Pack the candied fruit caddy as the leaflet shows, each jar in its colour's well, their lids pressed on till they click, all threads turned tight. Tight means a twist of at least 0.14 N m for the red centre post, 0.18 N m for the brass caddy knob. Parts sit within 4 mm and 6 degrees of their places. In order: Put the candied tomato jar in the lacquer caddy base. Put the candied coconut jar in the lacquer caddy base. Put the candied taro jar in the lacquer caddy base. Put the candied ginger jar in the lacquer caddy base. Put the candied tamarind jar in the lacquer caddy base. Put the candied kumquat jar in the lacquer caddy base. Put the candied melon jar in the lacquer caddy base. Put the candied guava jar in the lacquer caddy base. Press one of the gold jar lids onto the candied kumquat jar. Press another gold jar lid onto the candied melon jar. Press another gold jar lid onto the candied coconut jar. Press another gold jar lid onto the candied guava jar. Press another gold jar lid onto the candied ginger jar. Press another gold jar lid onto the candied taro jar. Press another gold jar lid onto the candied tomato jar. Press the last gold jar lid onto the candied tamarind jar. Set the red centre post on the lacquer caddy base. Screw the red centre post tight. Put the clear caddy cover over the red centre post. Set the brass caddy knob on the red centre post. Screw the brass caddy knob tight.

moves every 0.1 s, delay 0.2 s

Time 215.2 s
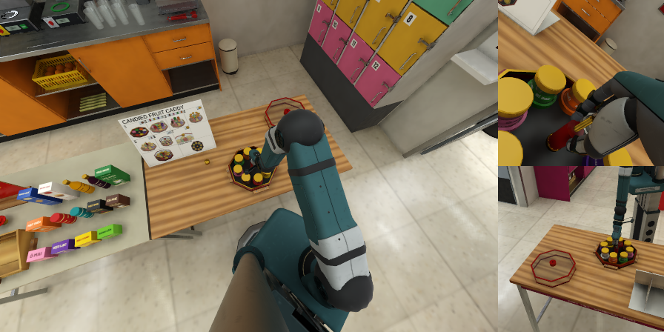C566 R505708347493600498475500597010t509528625i519562625m507545570e527570301 E540566

Rt504499499i499502500
Rt502496500i499505500
Rt500496500
Rt495498500i505503500
Rt488502500i511499500
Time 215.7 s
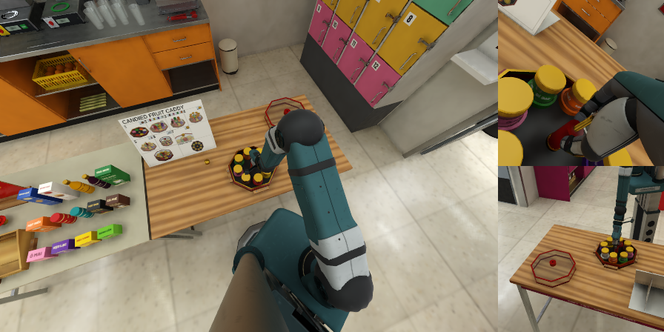C566 R505708347493600498475500597015t516525625i515566626m507545570e527570301 E540566

Rt484506500i514494500
Rt488508500i511492500
Rt497510500i504491499
Rt506512499i496489497
Rt511514498i493486496
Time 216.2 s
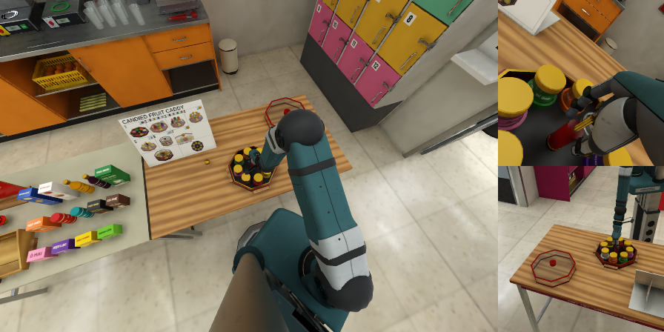C566 R505708347493600498475500597008t499530625i531561626m507545570e527570301 E540566

Rt512509499i494490497
Rt512508499i494491497
Rt513509499i494491496
Rt513510498i494491496
Rt513511496i494490495
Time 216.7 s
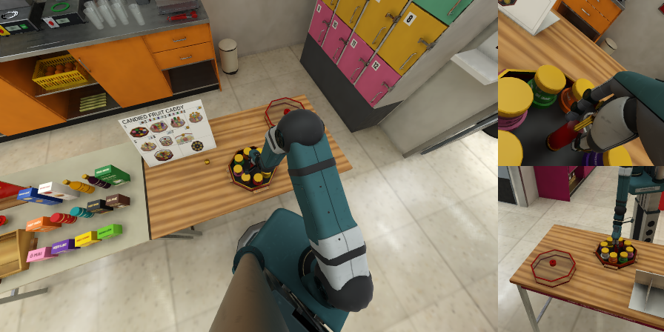C566 R505708347493600498475500597004t503532625i527558626m507545570e527570301 E540566

Rt513512496i494490495
Rt513514495i495489495
Ri496488496
Rt510516495
Rt504500500i497502500
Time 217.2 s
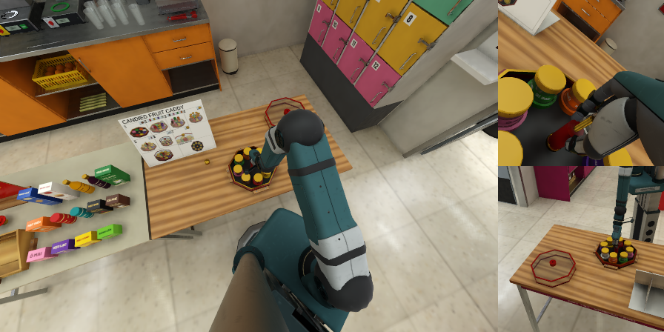C566 R505708347493600498475500597010t511528625i519562625m507545570e527570301 E540566

Rt503497500i499504500
Rt502496500i499505500
Rt497497500i502503500
Rt490500500i509500500
Rt485505500i514496500
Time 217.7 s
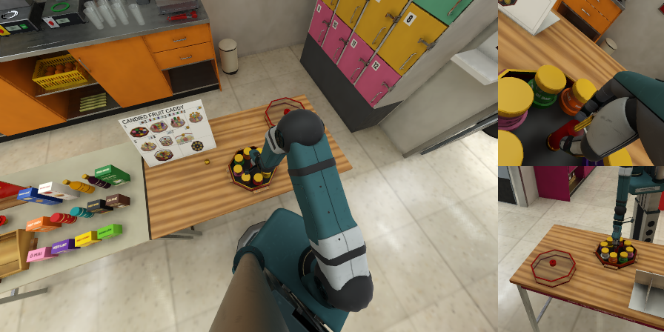C566 R505708347493600498475500597016t517525625i515567625m507545570e527570301 E540566

Rt485508500i513493500
Rt493509499i507492499
Rt503511499i499490498
Rt510513499i493487497
Rt511513498i493487496
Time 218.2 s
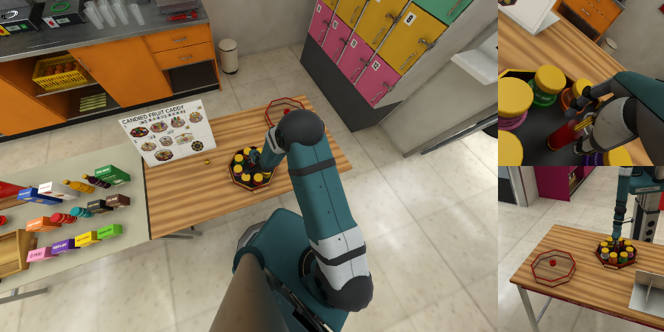C566 R505708347493600498475500597005t499532625i531560625m507545570e527570301 E540566

Rt512508499i494491497
Rt513508499
Rt513509498i494491496
Rt513511497i494491495
Rt514512496i494490495
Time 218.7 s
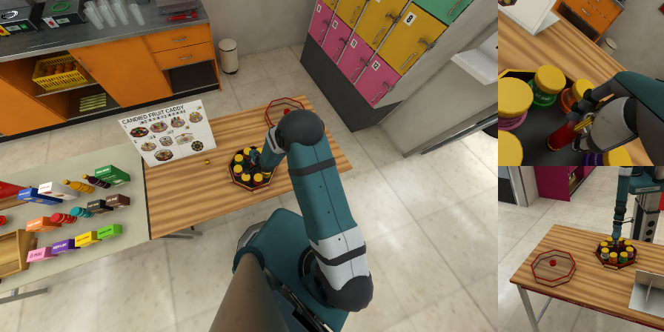C566 R505708347493600498475500597004t503532625i526558626m507545570e527570301 E540566

Ri494489495
Rt513514496i495488496
hold
Rt512516496
Rt507498500i498503500
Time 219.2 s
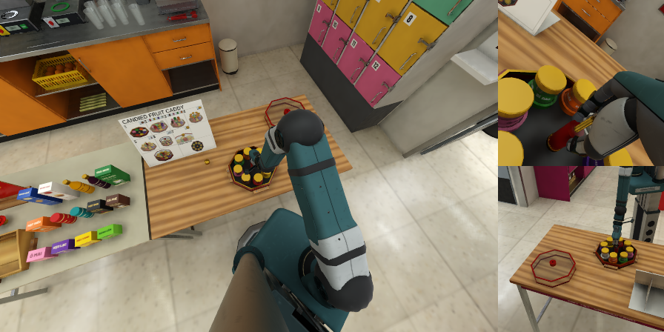C566 R505708347493600498475500597010t509529625i517562625m507545570e527570301 E540566

Rt507495500i498506500
Rt503496500i499505500
Rt494499500i506502500
Rt487503500i513498500
Rt485507500i515494500
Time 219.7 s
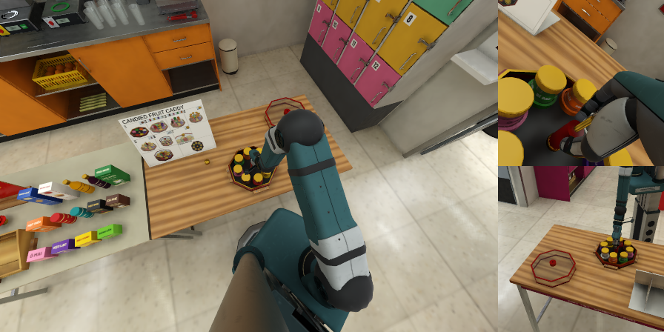C566 R505708347493600498475500597017t515524625i515568625m507545570e527570301 E540566

Rt490508500i510492500
Rt499510500i502491499
Rt507513499i494487497
Rt511514498i492486496
Rt512509499i494490497
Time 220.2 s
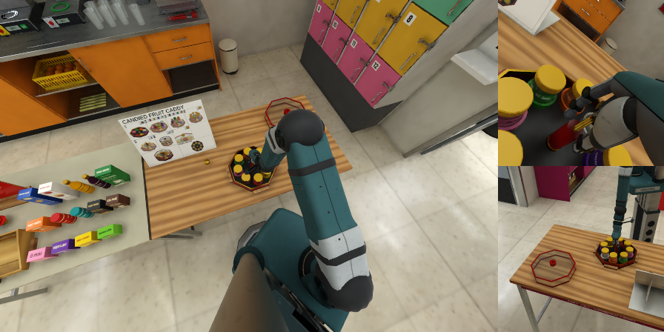C566 R505708347493600498475500597003t500533625i530558625m507545570e527570301 E540566

Ri495491496
Rt513509498i494491496
Rt514509497
Rt516510497i494491495
Ri494491495
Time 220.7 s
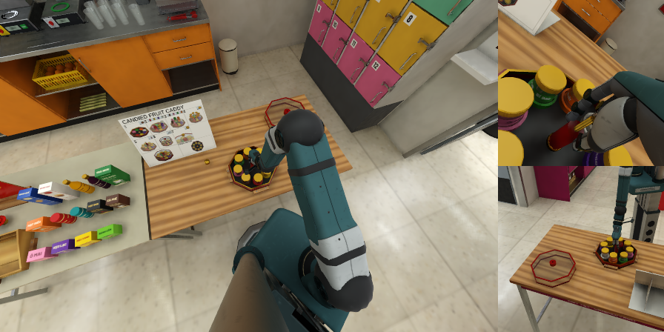C566 R505708347493600498475500597003t501533624i526558625m507545570e527570301 E540566

Rt515512497i494490496
Rt515513496
Rt515514496i498488496
Rt510498500i497502500
Rt510495501i497505500
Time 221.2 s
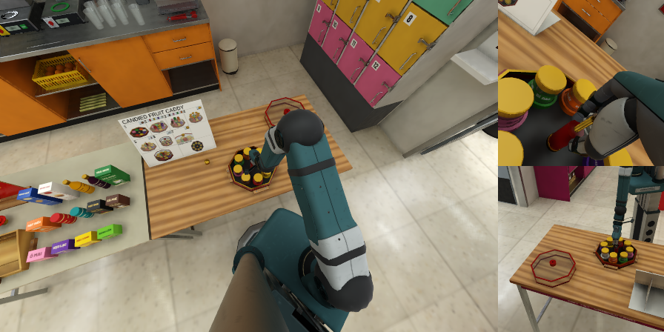C566 R505708347493600498475500597009t507529624i518562626m507545570e527570300 E540566

Rt506496500i498506500
Rt497498500i503503500
Rt489501500i510500500
Rt485505500i514495500
Rt487508500i513493500
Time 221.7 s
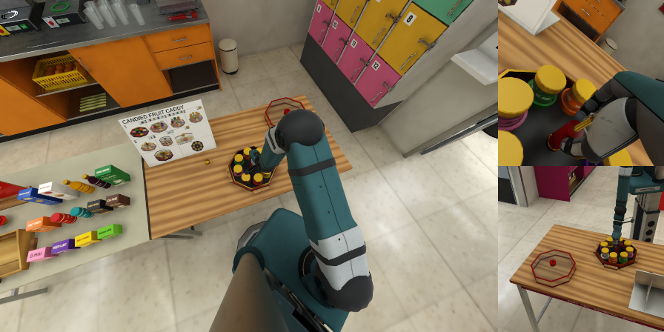C566 R505708347493600498475500597017t513524625i517568626m507545570e527570301 E540566

Rt495509500i505492499
Rt504512499i497489497
Rt511514498i493486496
Rt513509499i494490497
hold
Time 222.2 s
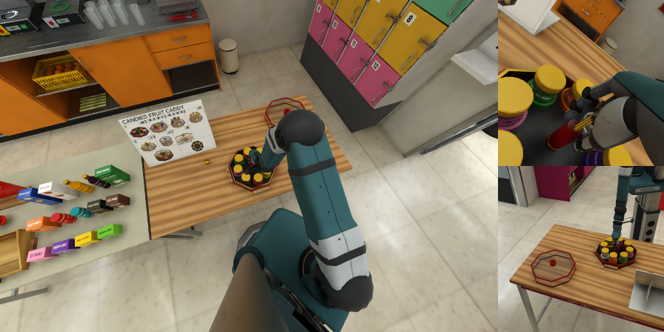C566 R505708347493600498475500597002t501534625i529557624m507545570e527570301 E540566

hold
R500500500t512509498i494491496
Rt513509498
Rt514510498i494491496
Rt515510498i495491496
Rt516511498
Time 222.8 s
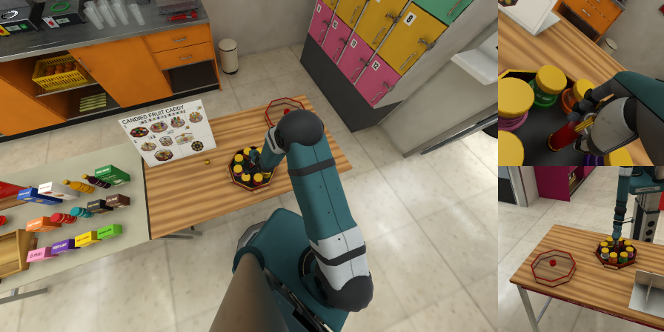C566 R505708347493600498475500597004t501533624i525558625m507545570e527570301 E540566

Ri496490496
Rt512512497
Rt511506499i499495498
Rt509497501i501503500
Rt506493501i501506500
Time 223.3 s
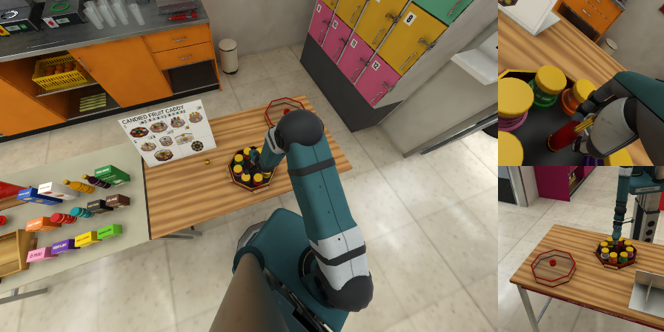C566 R505708347493600498475500597006t503531623i519561625m507545570e527570300 E540566

Rt506494501
Rt504497500i498504500
Rt504498500i496502500
Rt505499500i496501500
Rt499500500i501500500
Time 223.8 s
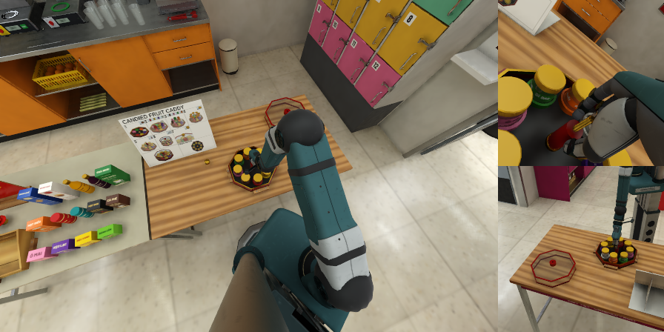C566 R505708347493600498475500597017t511524625i519568625m507545570e527570301 E540566

Rt501501500i499501500m500499503
Rt501501500i498501500m499499504
Rt502498500i497503500m499499504
R500493500t501492500i499509500m500500501
R500483500i500508500m500500501
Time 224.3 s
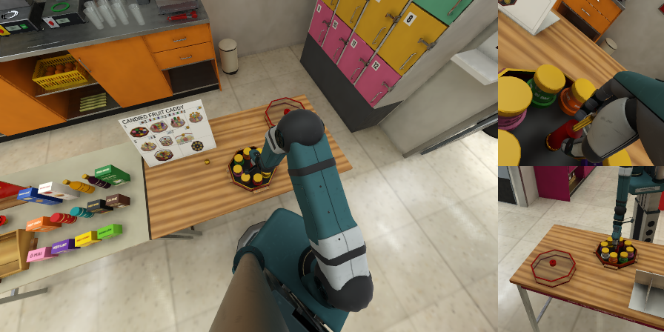C566 R505708347493600498475500597017t514524625i516569625m506544573e527570301 E540566

R500469500
R501458500
R512459507500501499500
R527468516500502497500
R537483524501503495500
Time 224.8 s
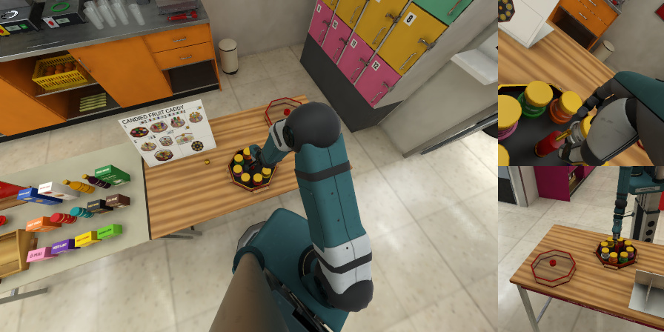C566 R506694348493600499476500597029t515517625i515577625m506544575e529560295 E540566

R541496527501503495500
R535505522500503496500
R524509515500503498500
R514508508
R507504503501501500500
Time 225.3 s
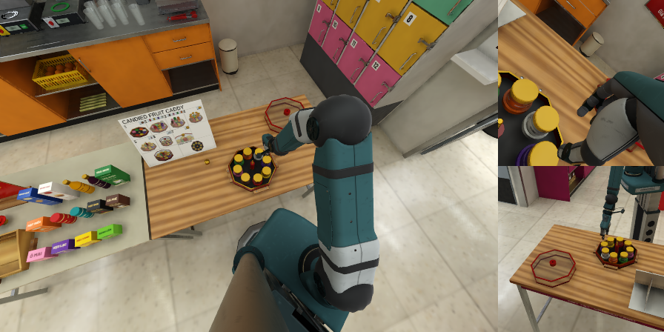C566 R523689359500600499481501598029t515517625i515577625m506544575e539556295 E540566

hold
hold
hold
hold
B501500500
B508500504
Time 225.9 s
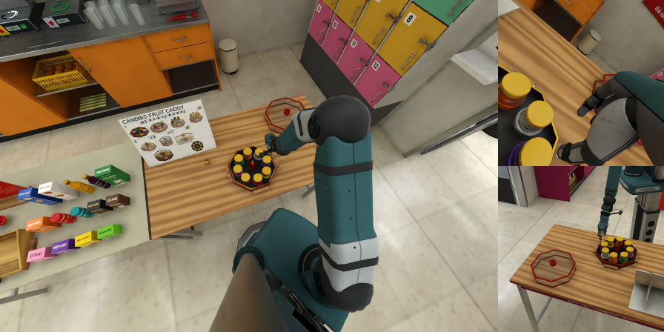C566 R526691361500600500482500598029t515517625i515577625m506544575e541558297 E540566

B520500510
B533501517
B544501523
R500500501 B553501527
R499500500 B560502530
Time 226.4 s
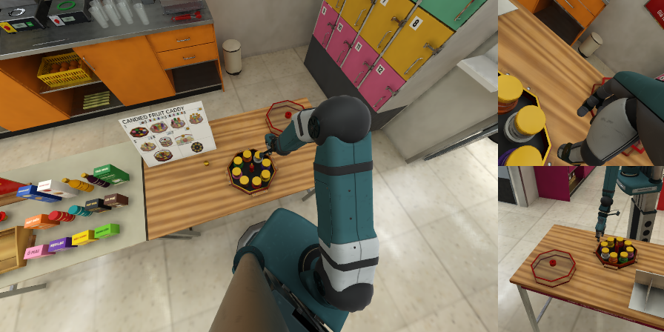C566 R526690361500600500482500598029t515517625i515577625m506544575e540558295 E540566

B564502534
B565502533
B564502532
B561502532
B555502528
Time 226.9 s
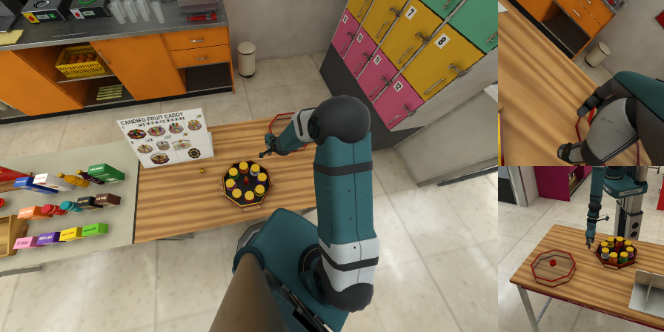C566 R525691360500600500482500598029t515517625i515577625m506544575e540558294 E540566

B547501523
B536501517
R500499499 B524500512
B511500506
hold
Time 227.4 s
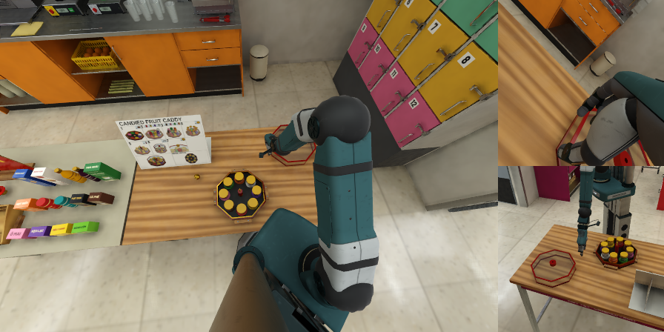C566 R525691360500600500482500598029t515517625i515577625m506544575e540558295 E540566

hold
hold
hold
hold
Rt500498500i500503501m500499502
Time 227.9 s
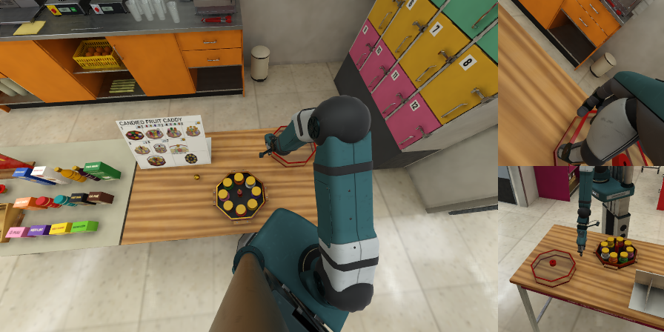C566 R526690361500600500482500598029t515517625i515577625m506544575e541558297 E540566

Rt500490501i501511502m499501517
Rt500480500i504517501m498521539
Rt501478499i503521498m498544544
Rt501481498i504514498m499554531
Ri503510498m500542511
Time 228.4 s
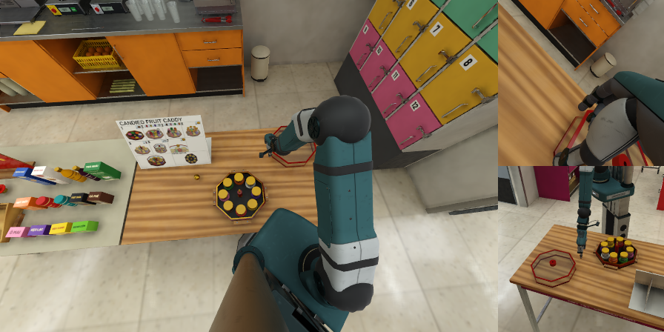C566 R526690361500600500482500598055t514502625i518592627m505553606e541558297 E540566

Rm500523501
hold
Rt500504501i500498500m500499499
R502495501t500516501i500489501m500489499
R505488502500501500500t500516501i500485501m500488500
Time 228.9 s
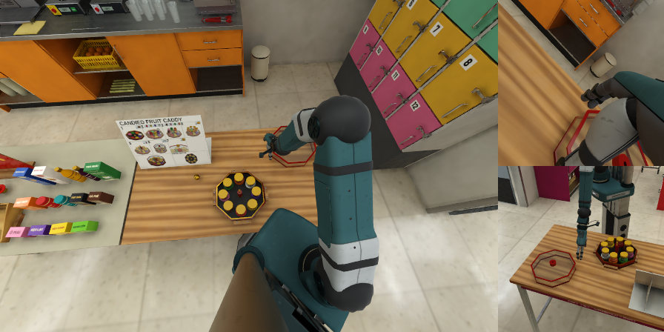C566 R526690361500600500482500598096t515488623i521605624m504606626e541558297 E540566

R516486508500504500500t500512500i500487500m500487500
R530489516500507500500t500501500i500499500m500498500
R540494521500509500500t500506500i500496500m500496500
R544497523500509500500t499504500i500495500m500495500
R545499523500509500500t500506500i500496500m500498500
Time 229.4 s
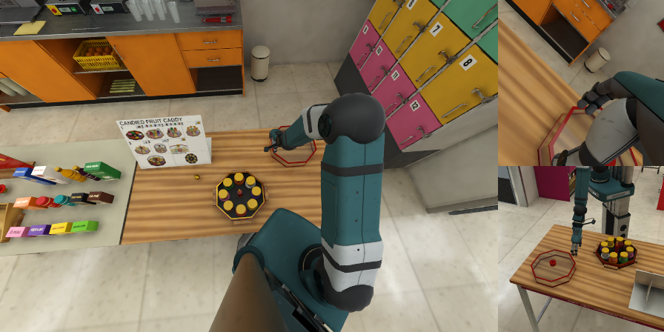C566 R534685366500600500489500599072t516504624i521591625m504591625e545555295 E540566

R545500523500509500500t500501500m500499500
R545506523500508500500t500503500i500498500m500499500
R544513522500508500500t500499500i500499500m500499500
R537523518501506500500m500497500
R528531513501504499500m500498500
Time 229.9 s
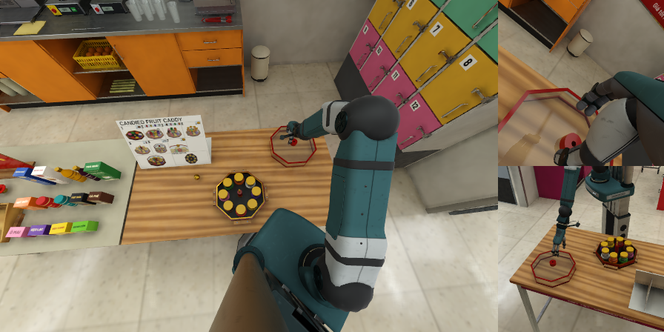C566 R557687378500600499505501600061t515510624i521585625m504588625e556560299 E540566

R517532508
R507525503500501500500
R502515500
hold
R501501499501500500500
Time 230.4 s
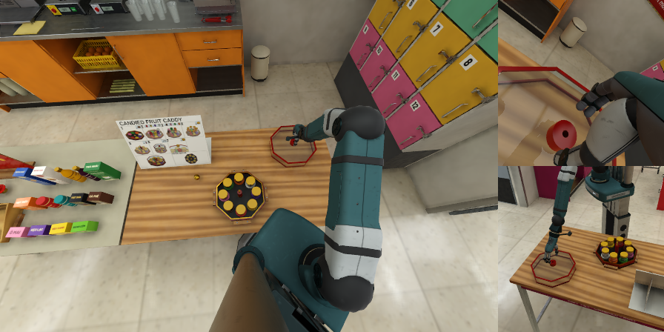C566 R566701383500600499511501599061t515509624i521585625m504586625e562573306 E540566

hold
hold
R501508502t500502500i500498500m500498500
R502517503t500505500i500495500m500495500
R501519502m500495500
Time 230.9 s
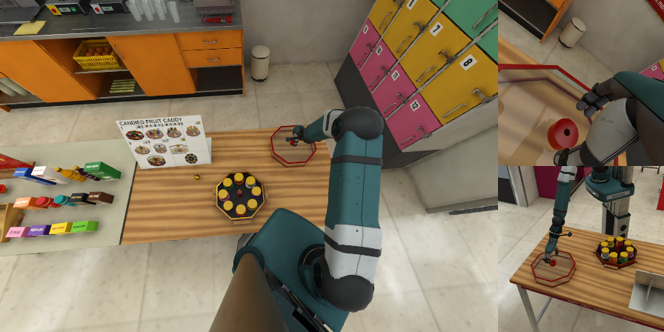C566 R567702383500600500511500599061t515509624i521585625m504585625e562575307 E540566

R501515501t500504500i500495500m500495500
R501510500t500504500i500495500m500495500
R500506500t500504500i500495500m500495500
Rt500504500i500495500m500495500
R501501500t500504500i500495500m500495500
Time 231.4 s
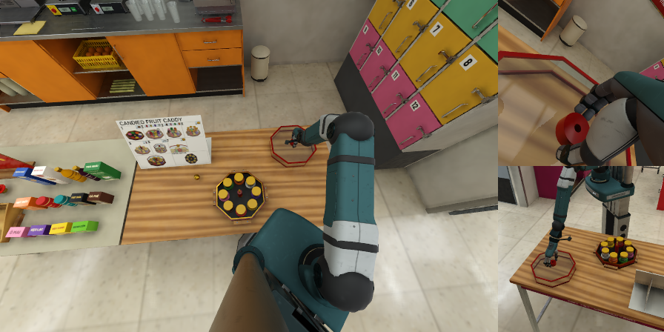C566 R567709384500600500511500599047t515515625i521578625m504578625e563581309 E540566

Rt500504500i500495500m500495500
Rt500504500i500495500m500495500
Rt500501500i500499500m500495500
Rt500499500m500495500
Rt500507499i500495499m500499500
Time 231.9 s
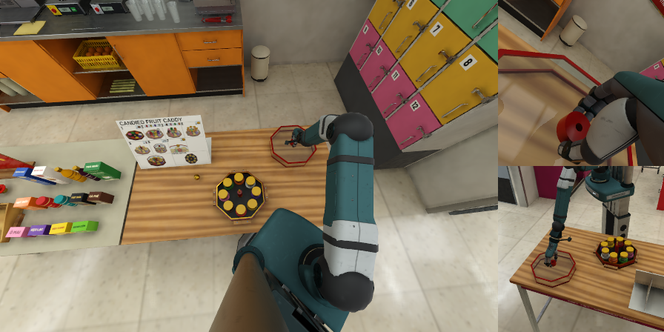C566 R568710384500600500511500599036t516519625i521572626m504570625e563582309 E540566

Rt501520496i500486497m500495498
R500499499t502525494i500483496m500493497
R500496499
R500490500t501524493i499483495m500491497
R500482500t502527492i498482495m500490497
R499472499t502530490i498480493m501489496
R498462498t503533489i498478493m501488496
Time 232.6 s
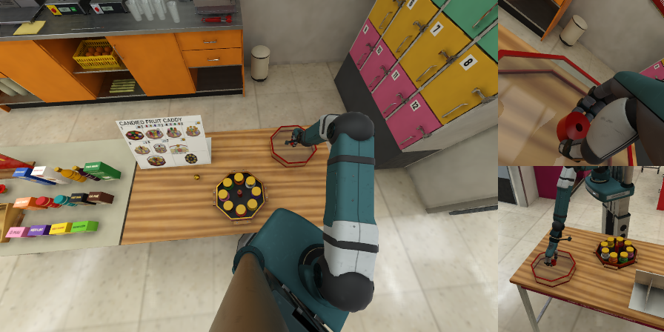C566 R567709383500600500511500599032t516522624i522570626m504569625e563581309 E540566

R495456495
R490455491500498500500i499478493
R485458486499497500500
R480462481499496500500
R475471476500496500500
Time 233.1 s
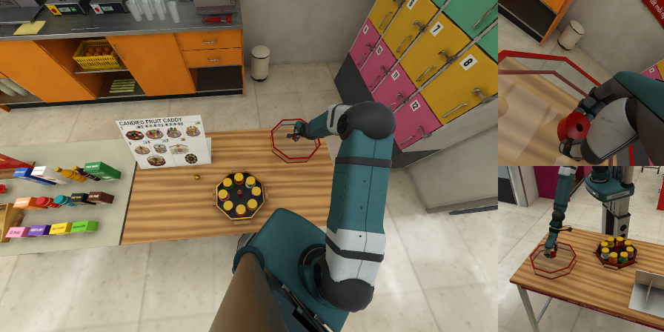C566 R565690381500600501510499599032t516522624i521570625m504569625e561565302 E540566

R470480471500495500500
R467489469499494500500
R467495468499493500500
R466498468500493500500
R465499467500493500500
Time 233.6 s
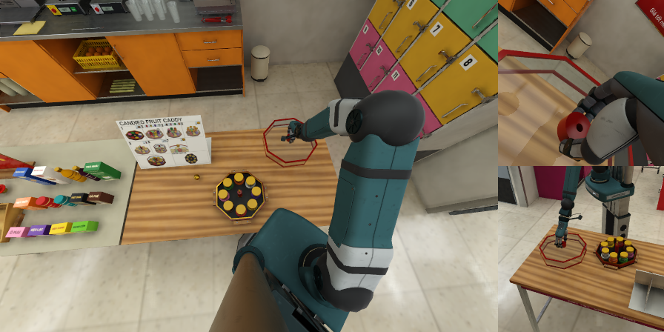C566 R552677368500600500502500600032t516522624i521570625m504569625e554550292 E540566

R465498467499492500500
R465499467499492500500
R464499468500491500500
R464499468500491500500
R465498467499491500500
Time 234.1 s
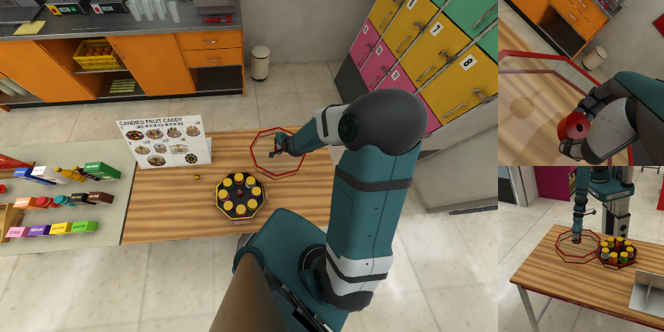C566 R535677351500600500488500599032t516522624i521570625m504569625e546545285 E540566

R465499466499490500500
R464499467500490500500
R464499467500490501500
R464498467500489501500
R464499467499488500500
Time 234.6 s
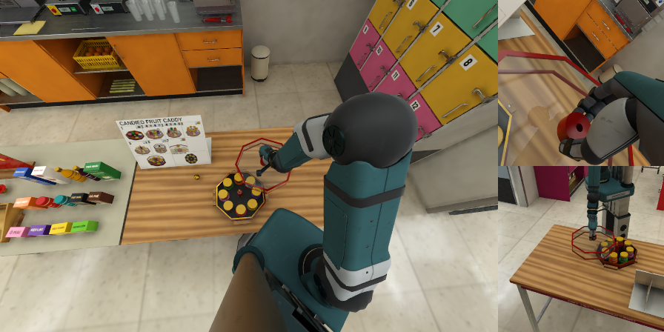C566 R517677334500600500470500595032t516522624i521570625m504569625e538541280 E540566

R465501466499488500500
R465503467500488500500
R465508467500488501500
R467515470499489501500
R475524476499491500500
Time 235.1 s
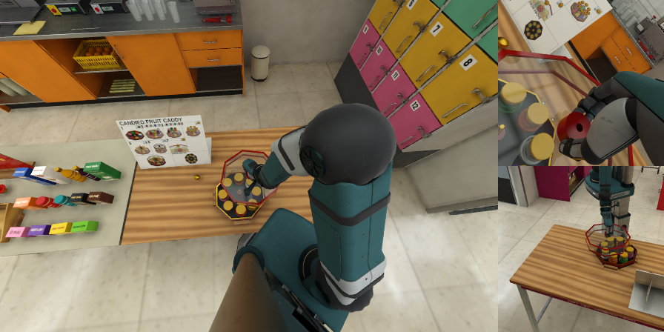C566 R500678317500600500450500587032t516522624i521570625m504569625e528540274 E540566

R482528483500494500500
R490525491500497501500
R496518496
R499509498
R499502499
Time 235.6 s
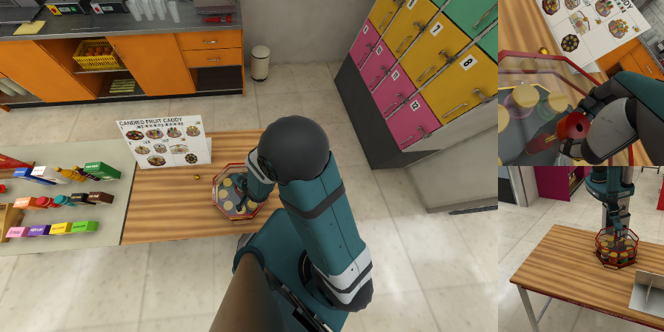C566 R489690306500600500439500579032t516522624i521570625m504569625e515549278 E540566

hold
hold
hold
hold
R500500499501497498500
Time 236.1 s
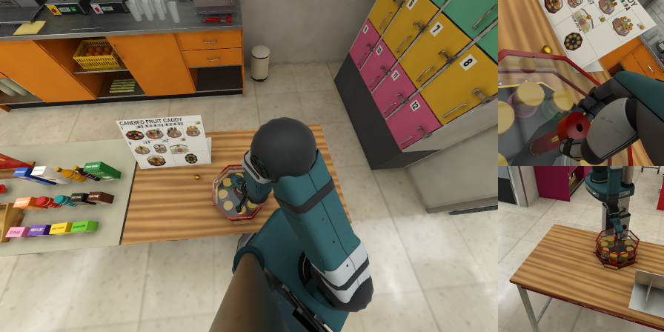C566 R488693306500600500439500579032t516522625i521570625m504569625e513552279 E540566

R500501498502495497500
R500503498502496498500
R500506499
R500509499
R501510499
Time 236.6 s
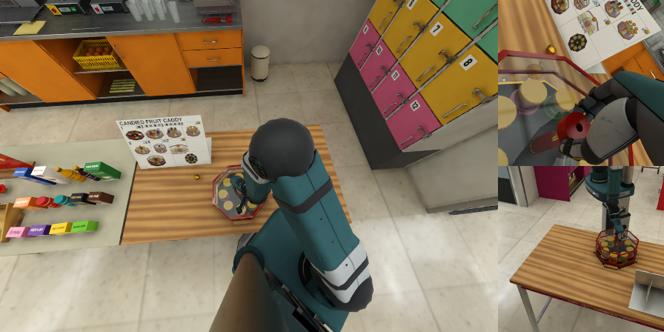C566 R488694305502600502435500576032t516522625i521570625m504568625e513553280 E540566

R501509500
R500506500
R500503500
R500502500
hold
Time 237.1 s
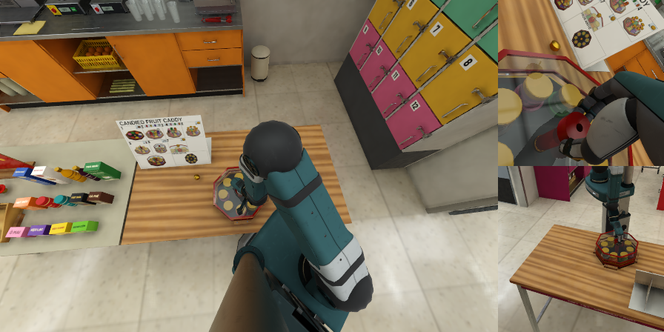C566 R488699305502600502435500576032t516522625i521570625m504568625e510558283 E540566

hold
R501499499
hold
hold
R500499499t501532489m501488495
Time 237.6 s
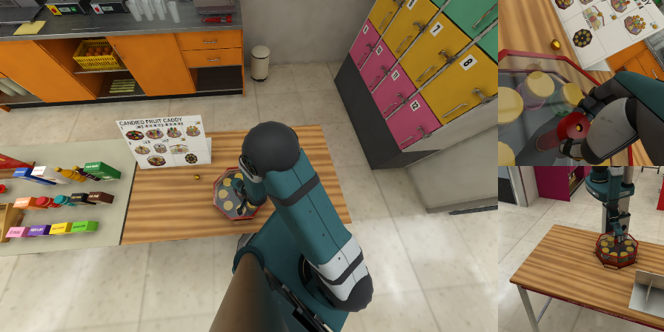C566 R488700305502600502435500576032t516522625i521570625m504568625e510559283 E540566

R500500499499501500500
R500502499
R501503499
R501504500
R500504500
R500503500
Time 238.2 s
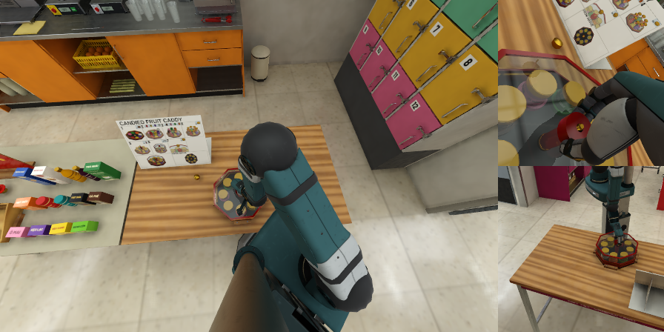C566 R488702305502600501435500576032t515522624i521569625m504568625e509560284 E540566

R500503500
R501502500
hold
hold
R501501500t502525493i499484496m501490497
Rt500509499i500494499m500497499
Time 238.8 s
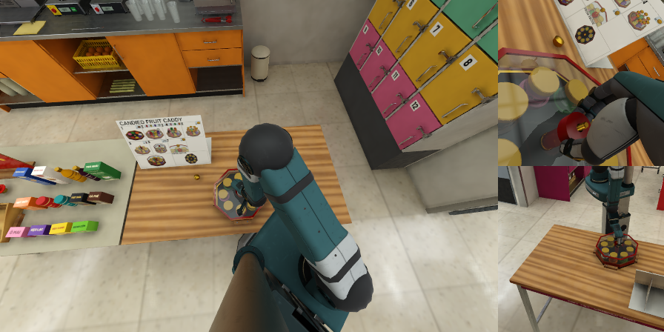C566 R488704305502600501435500576032t515522625i521570625m504569625e508563285 E540566

R501500500t500499500i500501500m500501500
R501498500500500500500t500497500i500503500m500503500
R501493499t500496500i500505500m500505500
R500487499t500487499i499514499m500513499
R500479500t500490499
R500473500t500494500i500507500m500508500
R500476500499502501500t500499500i501500500
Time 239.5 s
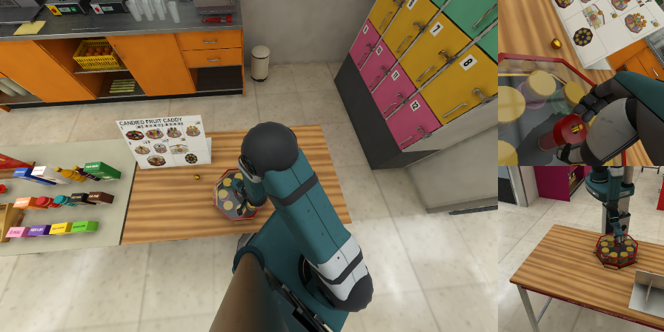C566 R488700305502600502435500576052t515512624i521581625m504579625e509560284 E540566

R501483499498503502500t500501500
R500491500t500501500i500499500
hold
R500499500500500500500
hold
